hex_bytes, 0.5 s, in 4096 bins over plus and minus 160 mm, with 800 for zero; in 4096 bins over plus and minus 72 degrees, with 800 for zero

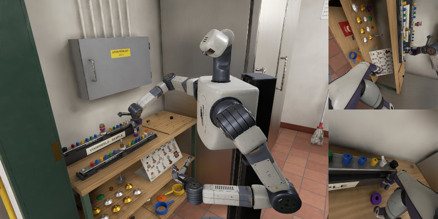R -236 620 1287, 0 100 1, -16 -1 99, 51, tips 15 13 124, 24 79 125, 6 80 125, -10 40 66, -21 39 60. L 63 609 859, 23 -26 94, 67 -66 -34, 96, tips 15 12 123, 21 -106 124, 4 -106 125, -13 -107 122, -28 -104 102. Base. Camera 662, -2 34 94, 100 4 0

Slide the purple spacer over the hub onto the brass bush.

8077F093F8008008009B87FF8618017FD7818008007A6800800800800800800800800800800800800800000800800800800800800800800800800800800800800800800800800
